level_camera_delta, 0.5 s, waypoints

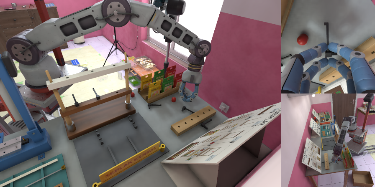R 243 517 592, -8 97 -23, 94 0 -33, 0, tips 19 -8 146, 18 8 146, -18 6 146, -18 -6 146. Base. Camera 572, 1 64 77, 100 -1 0

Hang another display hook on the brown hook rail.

R509493396493444501501t500505498i500495498m500496498r500504498 B500500500
